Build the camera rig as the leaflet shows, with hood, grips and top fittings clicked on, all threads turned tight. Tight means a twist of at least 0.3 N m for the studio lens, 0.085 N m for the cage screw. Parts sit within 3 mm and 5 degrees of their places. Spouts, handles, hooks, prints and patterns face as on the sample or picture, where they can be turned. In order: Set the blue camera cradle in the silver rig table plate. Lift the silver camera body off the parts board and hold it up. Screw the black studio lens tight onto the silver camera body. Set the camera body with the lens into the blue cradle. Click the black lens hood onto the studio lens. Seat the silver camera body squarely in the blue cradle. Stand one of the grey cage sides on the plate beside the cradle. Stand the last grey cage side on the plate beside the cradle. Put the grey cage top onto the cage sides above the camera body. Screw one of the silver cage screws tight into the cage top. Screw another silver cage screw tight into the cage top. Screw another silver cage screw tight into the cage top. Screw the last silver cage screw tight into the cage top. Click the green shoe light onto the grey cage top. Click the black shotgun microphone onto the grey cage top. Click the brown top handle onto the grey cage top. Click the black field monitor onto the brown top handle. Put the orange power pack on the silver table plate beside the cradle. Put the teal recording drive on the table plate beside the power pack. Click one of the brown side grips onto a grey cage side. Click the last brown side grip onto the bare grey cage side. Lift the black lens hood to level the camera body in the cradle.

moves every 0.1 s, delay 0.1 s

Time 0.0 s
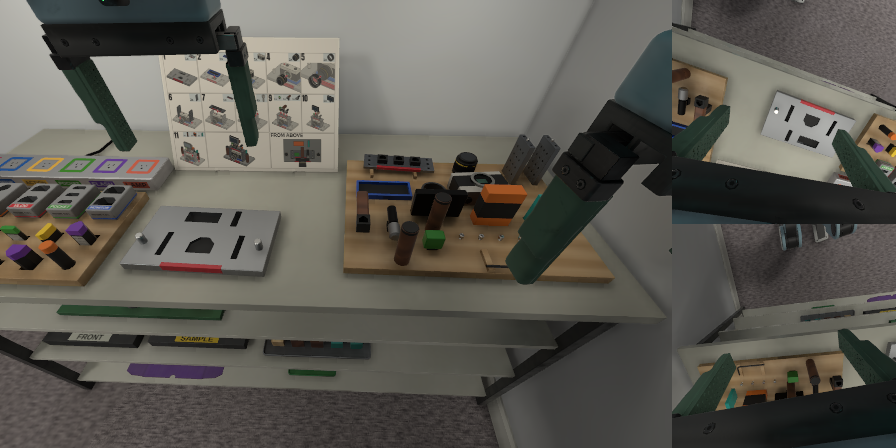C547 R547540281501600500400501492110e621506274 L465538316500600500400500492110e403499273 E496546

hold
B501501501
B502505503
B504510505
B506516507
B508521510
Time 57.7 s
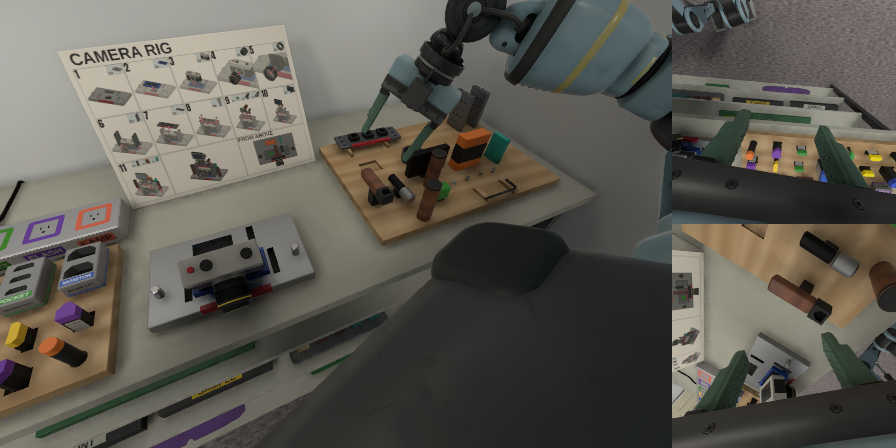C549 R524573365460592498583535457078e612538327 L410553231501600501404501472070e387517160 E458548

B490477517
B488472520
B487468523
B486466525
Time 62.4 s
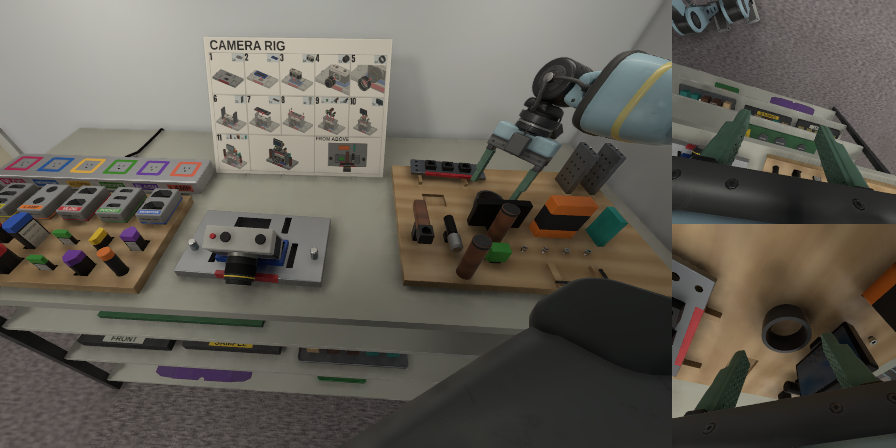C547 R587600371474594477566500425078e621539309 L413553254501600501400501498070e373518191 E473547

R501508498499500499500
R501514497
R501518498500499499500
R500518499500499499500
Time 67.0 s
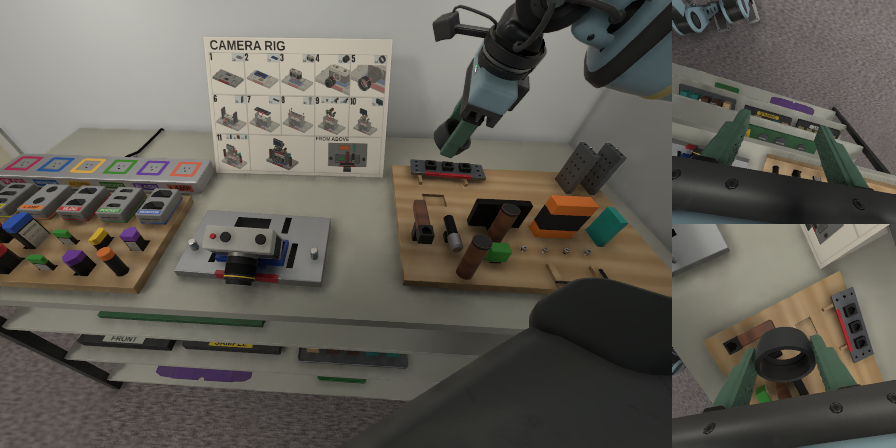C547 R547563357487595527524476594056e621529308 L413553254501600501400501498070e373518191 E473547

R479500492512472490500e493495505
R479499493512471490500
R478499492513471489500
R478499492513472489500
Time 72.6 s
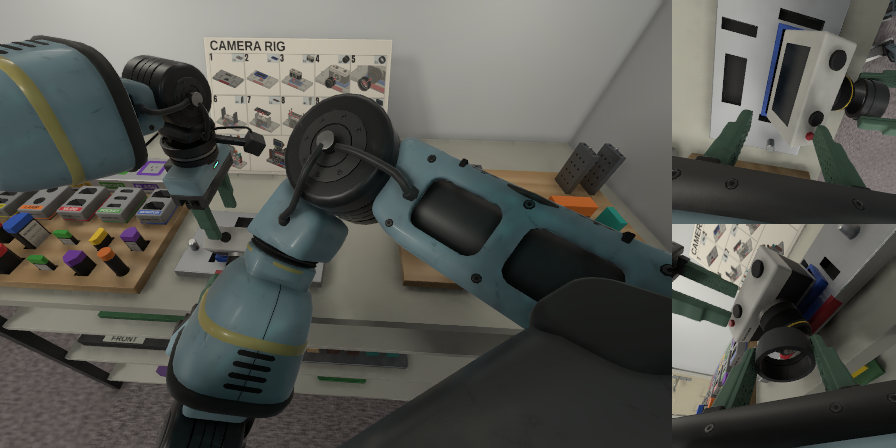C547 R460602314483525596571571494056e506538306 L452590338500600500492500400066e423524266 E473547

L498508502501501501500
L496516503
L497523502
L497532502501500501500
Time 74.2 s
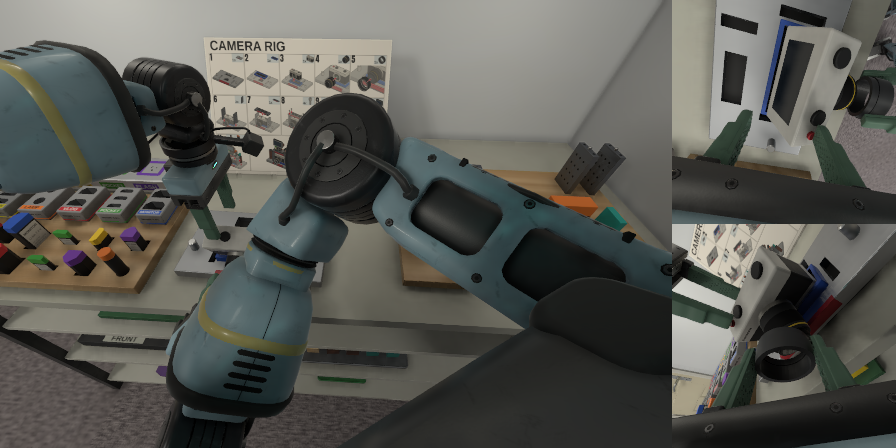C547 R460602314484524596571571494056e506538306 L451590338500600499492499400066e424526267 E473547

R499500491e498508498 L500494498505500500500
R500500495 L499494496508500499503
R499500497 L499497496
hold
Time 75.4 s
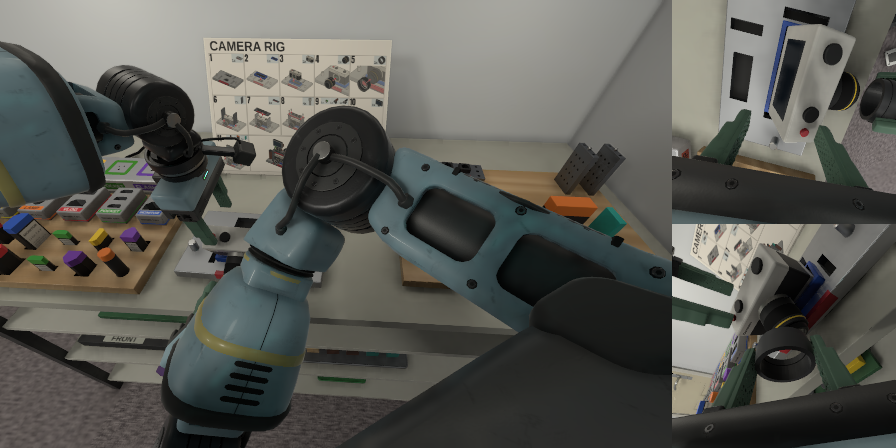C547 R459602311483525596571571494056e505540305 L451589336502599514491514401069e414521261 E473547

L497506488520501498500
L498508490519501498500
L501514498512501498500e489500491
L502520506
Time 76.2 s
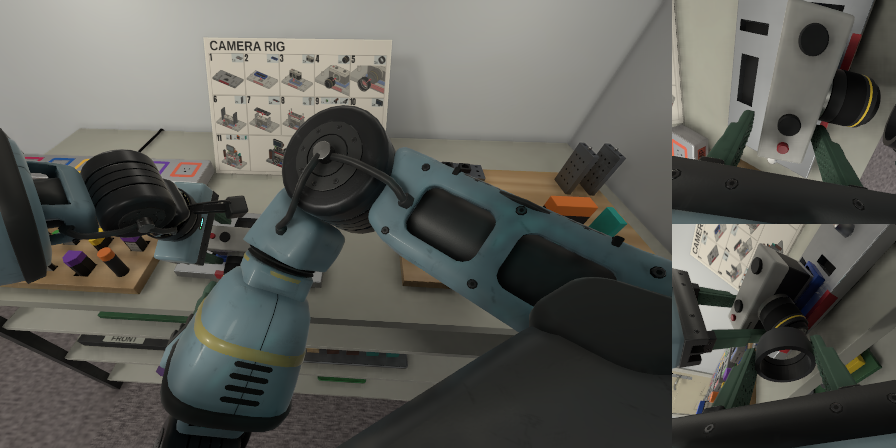C547 R459602310483525596571571494056e505540305 L450599334506589545491546411055e402521253 E473547

L500501500500500500460
L500501500500500500490
L500501500500500500490
L500501500500500500490
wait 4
L500500501496500501500
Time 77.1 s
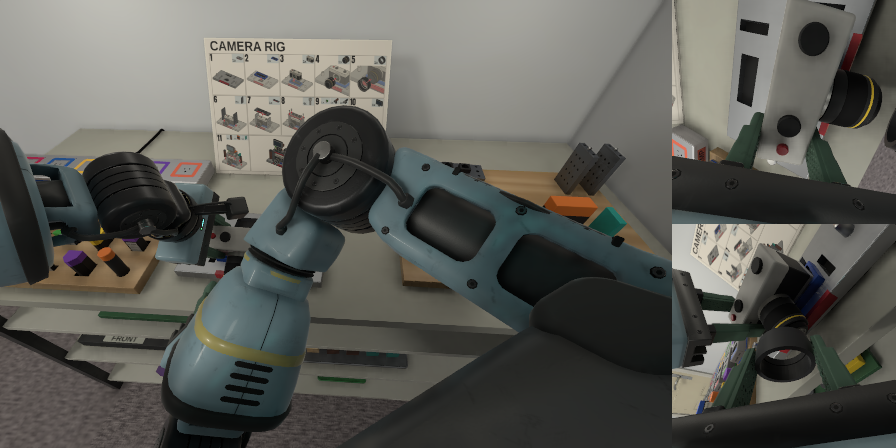C547 R459602311483525596571571494056e505540306 L450599334506589546491546412042e402522253 E473547

L500500502493500501500
L501499502490500502500
L501499502488500502500
L501499503486500502500
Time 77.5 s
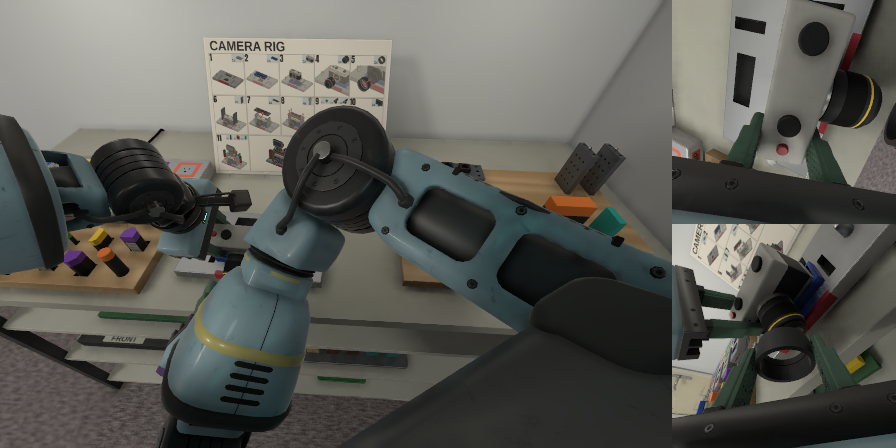C547 R459602310484525596571571494056e505540305 L450599335504593538490538408042e405522256 E473547

L501499503486500502500
L501499502487500502500
L501500502488501501500
L501500502489501501500
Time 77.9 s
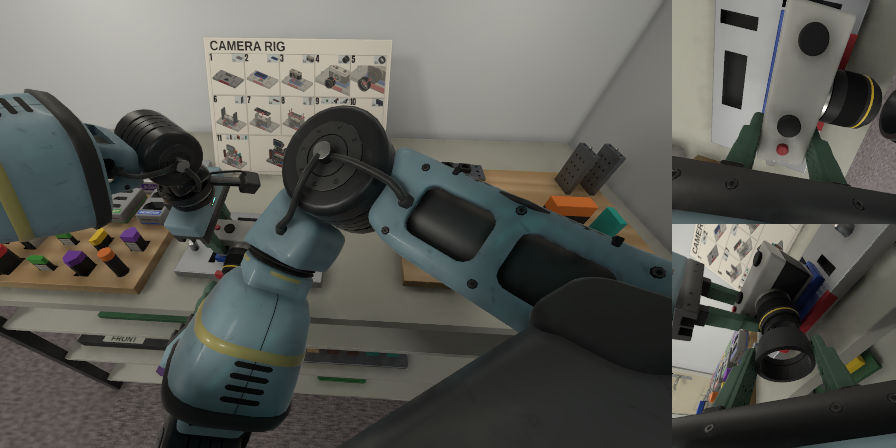C547 R459602310484525596571571494056e505540305 L450600337501598519490519402042e413525262 E473547

L501501502490501501500
L501502502491501501500
L501503502492500501500
L501505502
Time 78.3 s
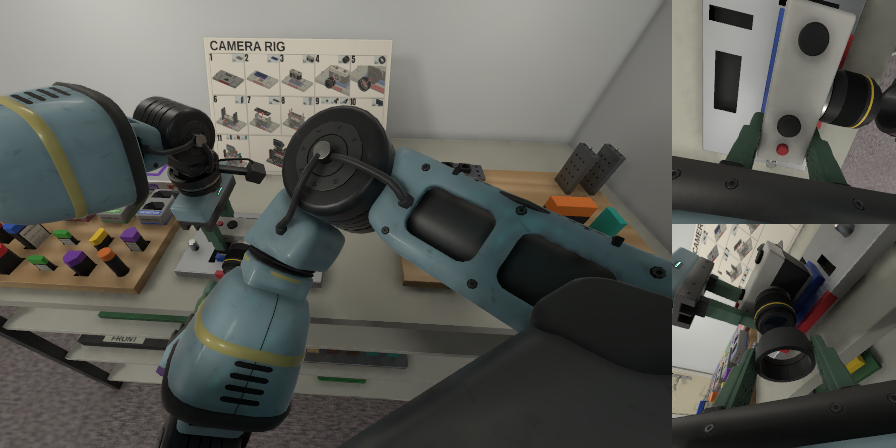C547 R459602310484525596571571494056e505540305 L451601338500600504490504401042e421529266 E473547

L501506501
L500505501
L500503501
hold
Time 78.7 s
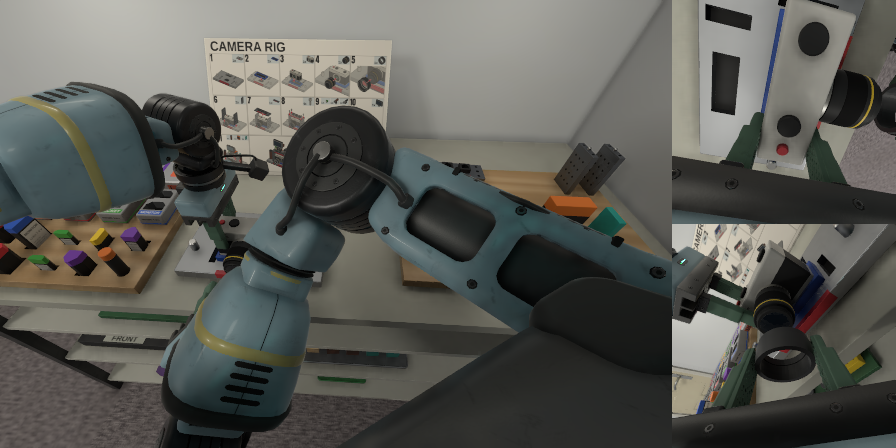C547 R459602311483524596571571494056e505540306 L451601339499600500490500401042e424531268 E473547

hold
R500496505
R501493509500499500500e503487502
R501492510
R501494508
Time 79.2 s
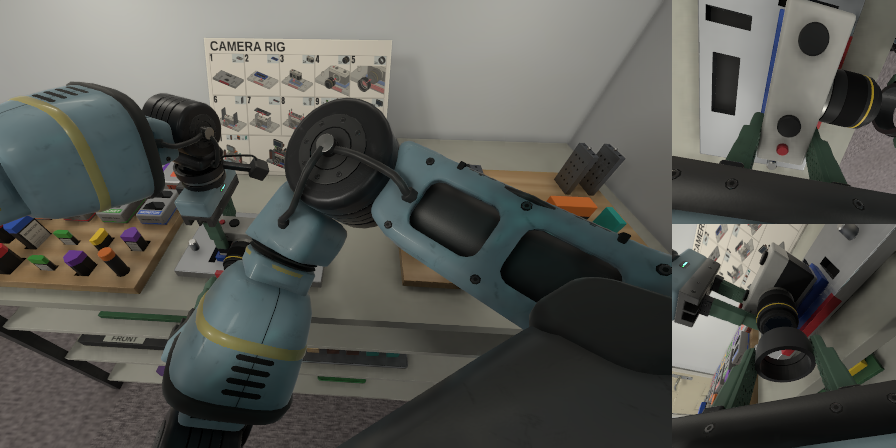C547 R459601312483524595571571494056e505538306 L451601339499600500490500401042e424531268 E473547

R501497505
R500499503
R500500501500499500500
hold
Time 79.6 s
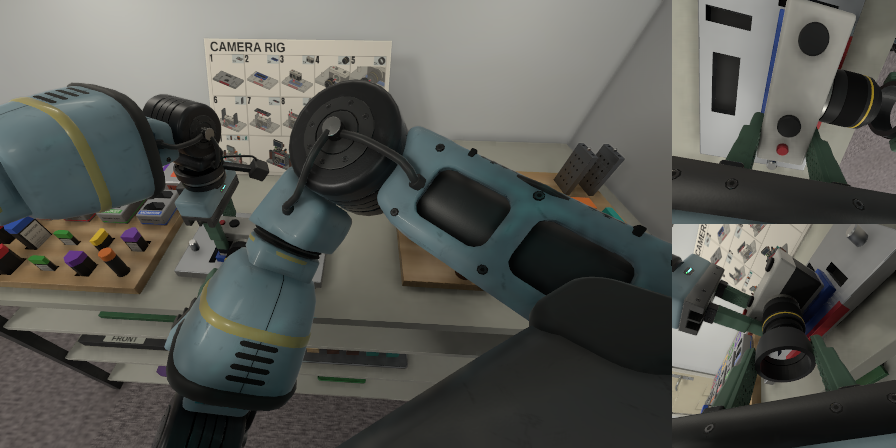C547 R460599315483525595571571495056e507535307 L451601339499600500490500401042e424531268 E473547

R500500500
hold
R499502504499502500500e499498499
R499503507497503500500e500496500
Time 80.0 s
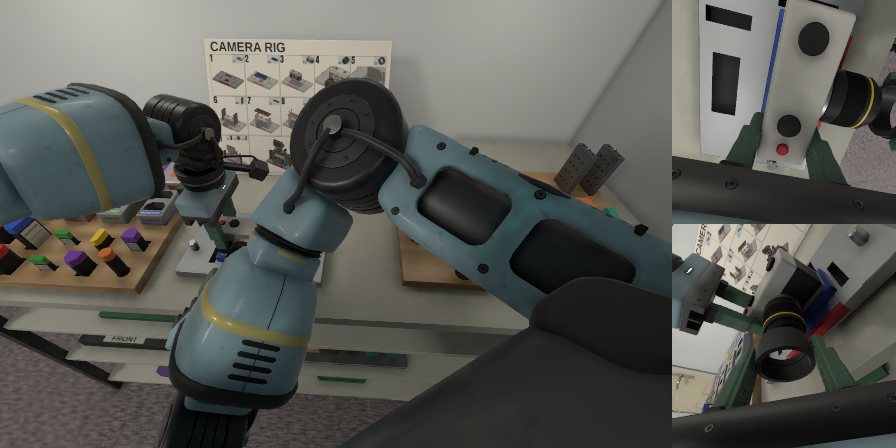C547 R460599315482525595571571495056e507535307 L451601339499600500490500401042e424531268 E473547

R499501508495502501500e503490501
R500499506494500501500e505487503
R500499505495500501500e505487502 Le501499501
R501501503496500500500e502491501
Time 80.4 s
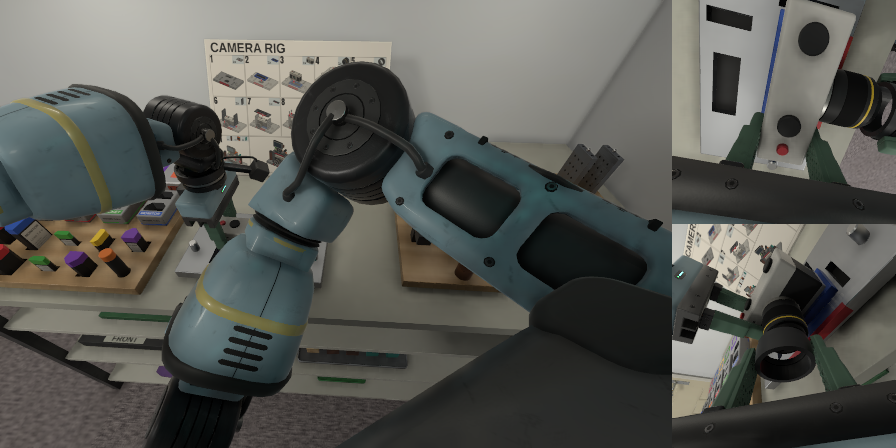C547 R459599318484530594570571489056e508531308 L451601339499600500490500401042e424531268 E473546

R500499504
R501505502
R500504502501500500500
R499503502503500500500
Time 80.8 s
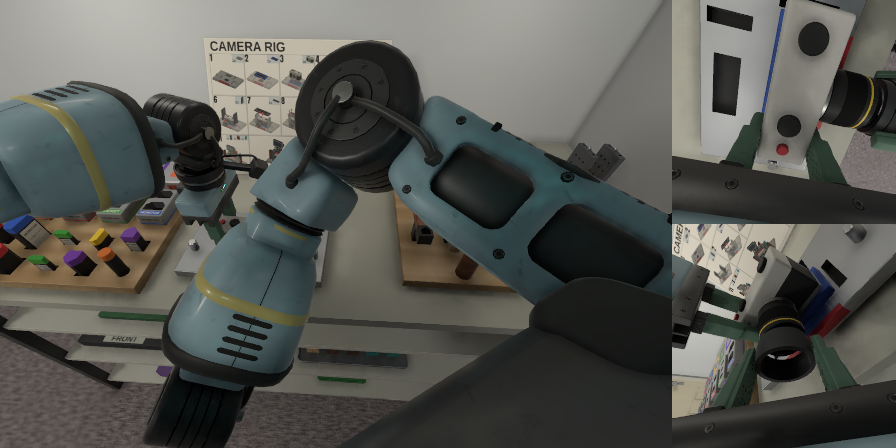C547 R460600319484534593570570486056e508529308 L451601339499600500490500401042e424531268 E473547

R500502502507500499500e496510498
R500501502509500499500e496517499
R500501501507500499500
R500501500
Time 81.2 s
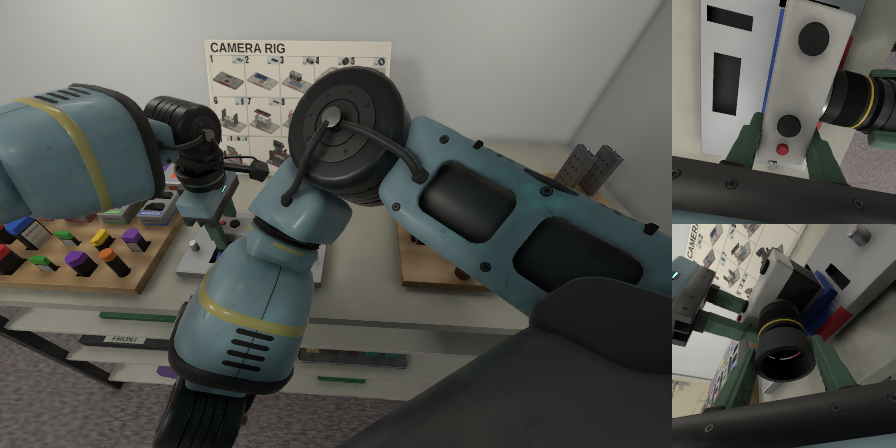C547 R460601320485525596570571493056e507534307 L451601339499600500490500401042e424531268 E473546

hold
hold
R500500501
R500499503
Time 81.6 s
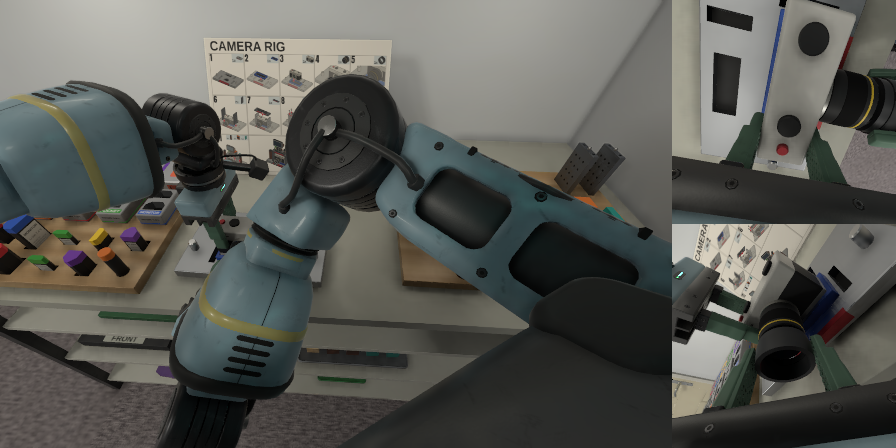C547 R460600319485522596571571495056e506534307 L451601339499600500490500401042e424531268 E473547

R500499504 L500503498
R500499504 L499503497
R500500504 L499503496
R500500506e500495499 L499503495
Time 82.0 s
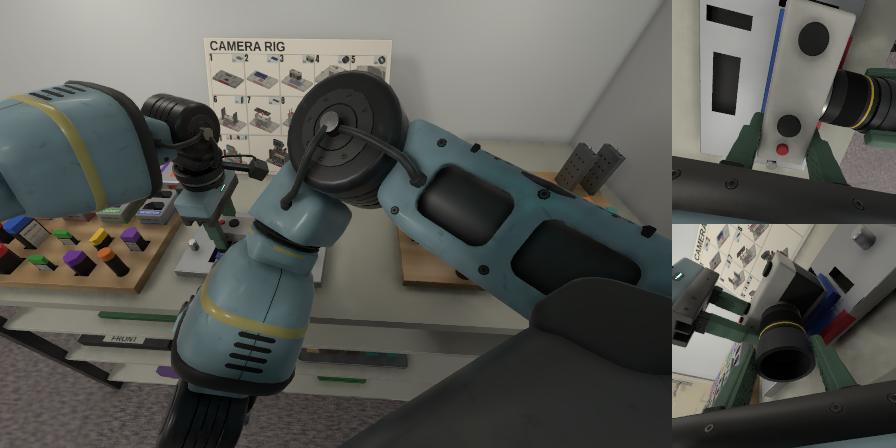C547 R460600320484523596571570495056e507533307 L451601339499600501490501400042e424530268 E473547

R500500507 L500503494499501500500
R500499509 L500504494
R501499509
hold
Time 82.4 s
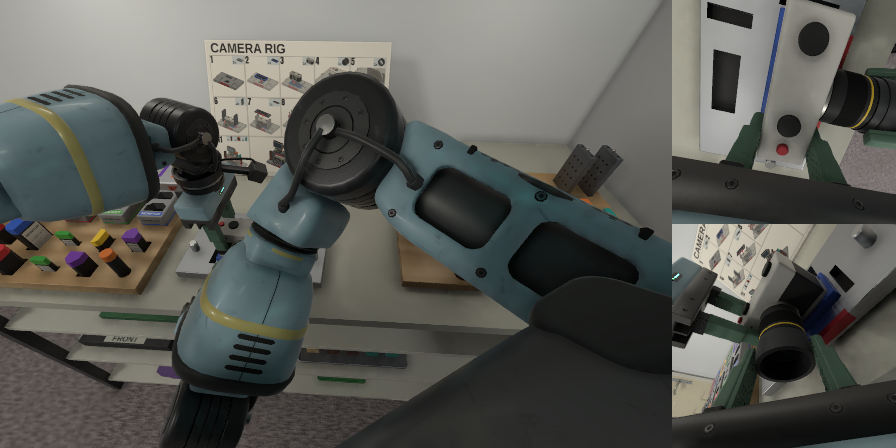C547 R460601320484523596571570495056e506533307 L450602339499600502491502400042e422530268 E473547

R501499509 L501504494
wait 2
R501499511 L501504492
R501499513 L500504491
R501499514 L500504489
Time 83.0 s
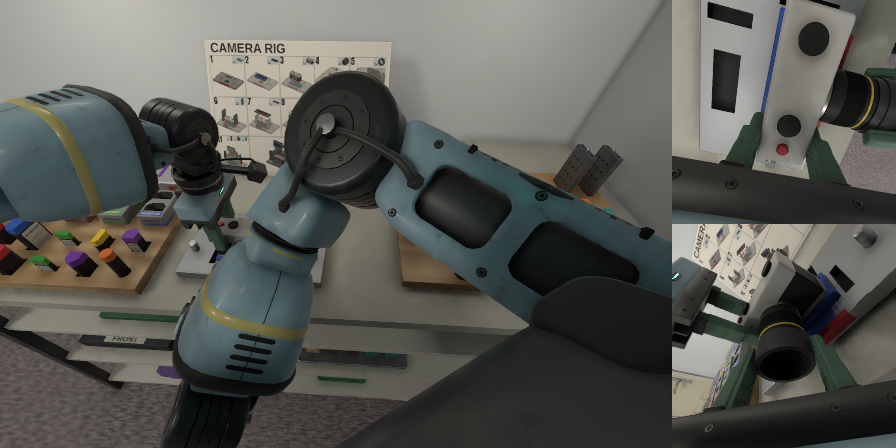C547 R460602320483523596571570496056e506533306 L450602338499600502491502400042e422530267 E473547

R502498516 L500504488
R502498518 L501504486
R502497519 L501504485
R502497520 L500504484
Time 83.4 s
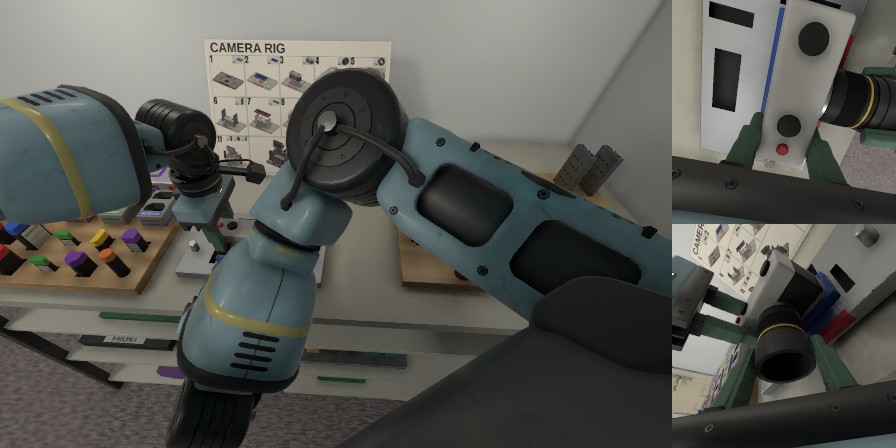C547 R460602321482524595571570496057e506533307 L450601338500600505492505400042e420529266 E473547

R502496520e504493503 L500505483
Re503494502 L500505483
hold
hold
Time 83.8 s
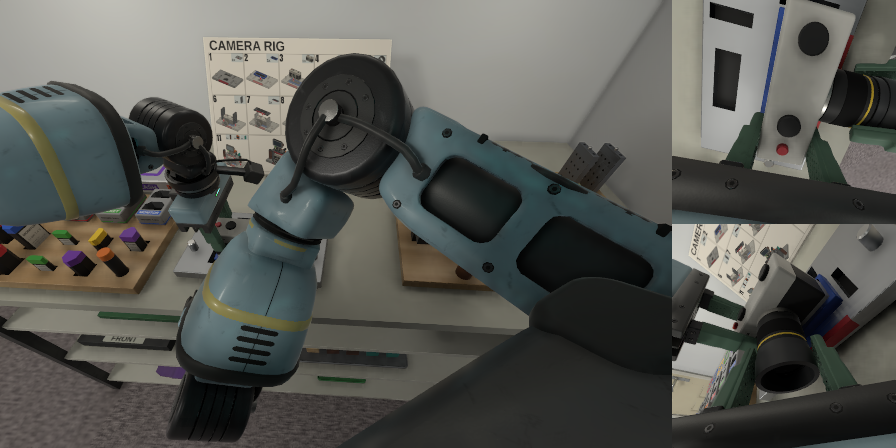C547 R460601322483524595572569496056e507530306 L450600337500600506492506401042e418528265 E473547

hold
R501498510501501501500 L501505491
R500498507500501501524 L502505497
R500498505500501501500 L502505501
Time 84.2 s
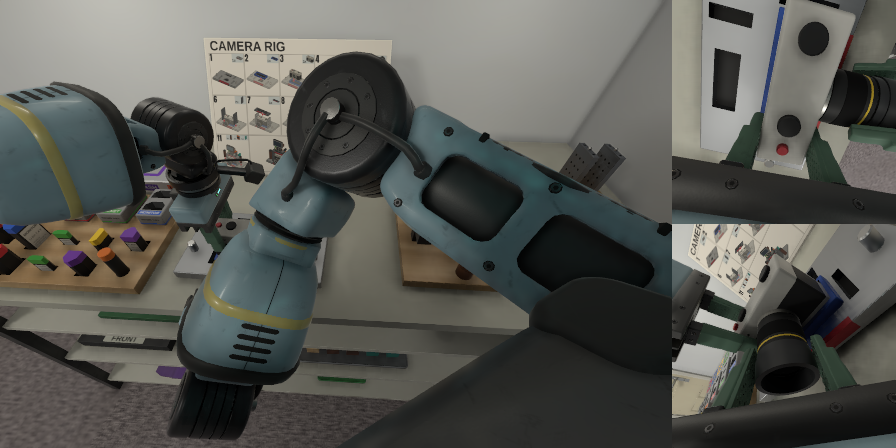C547 R460601323483525595572569495057e507530307 L450601337500600504492504400042e419528266 E473547

R500499499500500500500e503505504 L502504504
L502503503
R500499497
R501497493 L501503501
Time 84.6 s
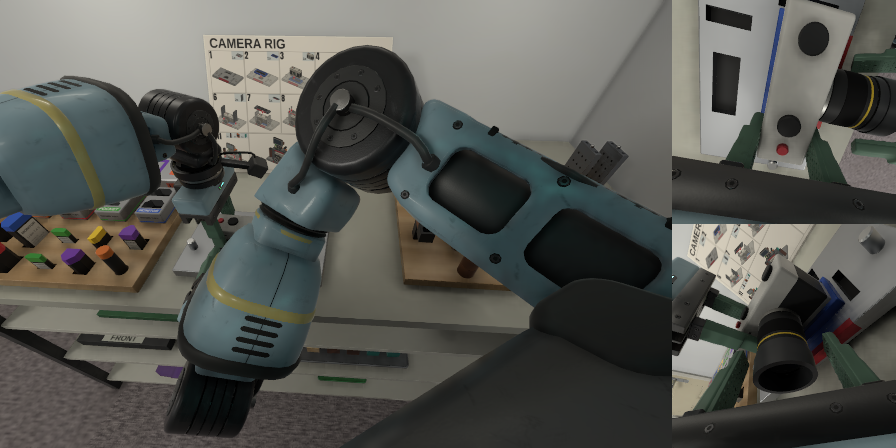C547 R461599323483525595572569495080e508530308 L451599338499600500490500401042e424530268 E473547

R502497484
R503495479e498505499
R504494479e498507499 L500503501500500500512
R504496483e498506499 L500502501
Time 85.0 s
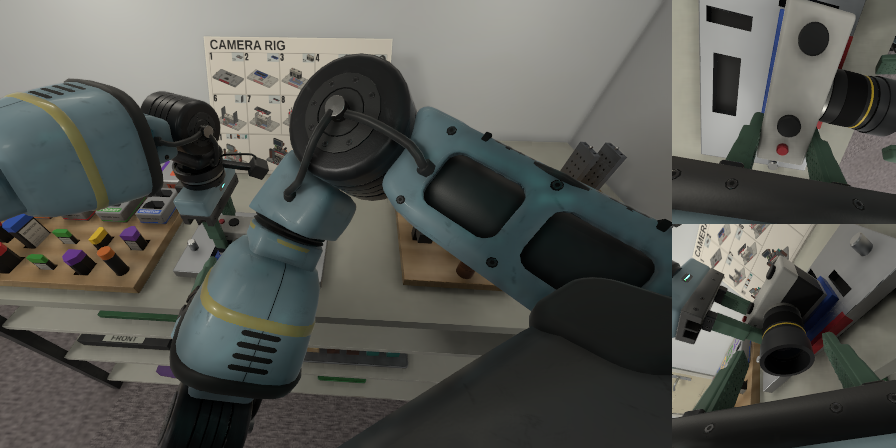C547 R462598317483525595572569495080e507531307 L451601339499600500490500401042e424531268 E473547

R502498486e497507498 L500500500
R501498493e500505501
hold
hold
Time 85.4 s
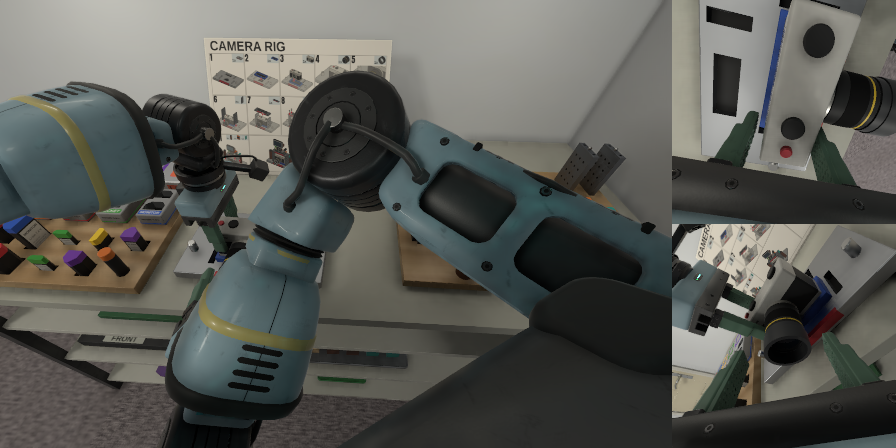C547 R462597312483525595572569495080e507534307 L451601339499600500490500401054e424531268 E473547

hold
hold
R500500499
hold
hold
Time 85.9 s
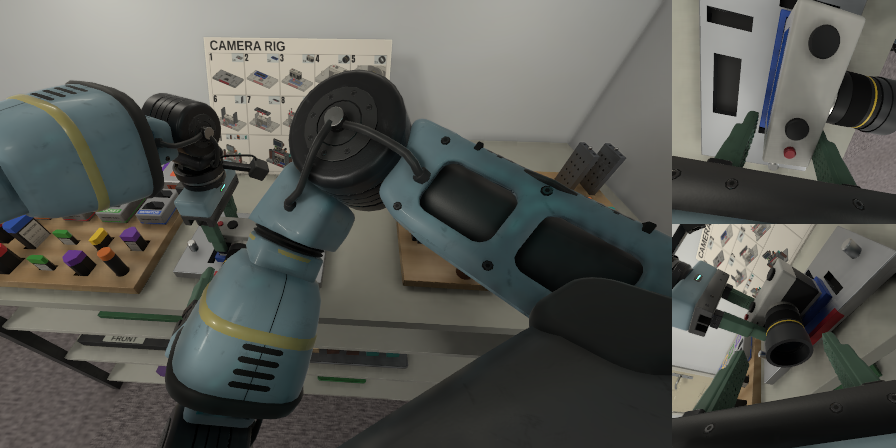C547 R462597312483525595572569495080e507534307 L451601339499600500490500401054e424531268 E473547

hold
L500500500500500500460
L500500500500500500460
L500500501500500500460
L500500501500500500460
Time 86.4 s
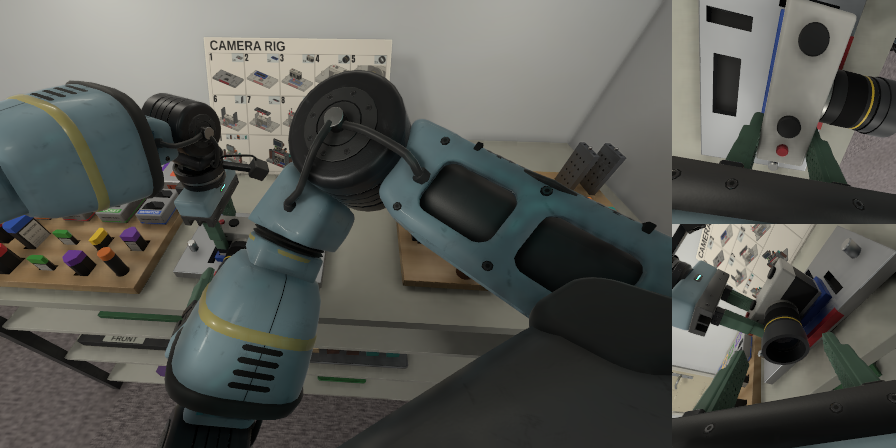C547 R462597312483525595572569495080e507534307 L451601339499600500490500401042e424531268 E473547

L500500501500500500490
L500500501500500500490
L500500500499500500490
L500499499497500500500
L500501498
L500504499
